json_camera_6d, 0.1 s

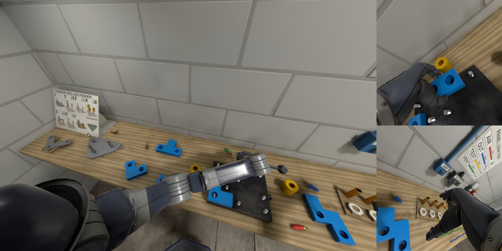R 650 282 409, 31 60 74, 68 -68 27, 96, tips 15 -12 123, 21 106 124, 4 106 125, -13 107 122, -28 104 102. L 299 222 663, 2 75 66, -28 64 -71, 47, tips 15 -15 124, 24 -78 126, 6 -78 125, -10 -43 56, -22 -42 51. Base. Head 17 42. Camera 685, 0 -75 -67
{"right": {"position": [0.650, 0.282, 0.409], "rotation": [-0.669, -0.418, 0.615, 0.678, -0.682, 0.274], "gripper": 0.096, "thumb": [0.015, -0.012, 0.123], "index": [0.021, 0.106, 0.124], "middle": [0.004, 0.106, 0.125], "ring": [-0.013, 0.107, 0.122], "little": [-0.028, 0.104, 0.102]}, "left": {"position": [0.299, 0.222, 0.663], "rotation": [0.959, 0.169, -0.226, -0.282, 0.643, -0.712], "gripper": 0.047, "thumb": [0.015, -0.015, 0.124], "index": [0.024, -0.078, 0.126], "middle": [0.006, -0.078, 0.125], "ring": [-0.010, -0.043, 0.056], "little": [-0.022, -0.042, 0.051]}, "base": [0.000, 0.000, 0.000], "head": [0.289, 0.728]}

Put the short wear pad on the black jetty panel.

{"right": {"position": [0.650, 0.282, 0.409], "rotation": [-0.669, -0.418, 0.615, 0.678, -0.681, 0.275], "gripper": 0.096, "thumb": [0.015, -0.012, 0.123], "index": [0.021, 0.106, 0.124], "middle": [0.004, 0.106, 0.125], "ring": [-0.013, 0.107, 0.122], "little": [-0.028, 0.104, 0.102]}, "left": {"position": [0.299, 0.225, 0.665], "rotation": [0.959, 0.169, -0.227, -0.282, 0.643, -0.712], "gripper": 0.032, "thumb": [0.016, -0.039, 0.119], "index": [0.023, -0.065, 0.124], "middle": [0.006, -0.066, 0.122], "ring": [-0.010, -0.043, 0.056], "little": [-0.022, -0.041, 0.051]}, "base": [0.000, 0.000, 0.000], "head": [0.289, 0.728]}
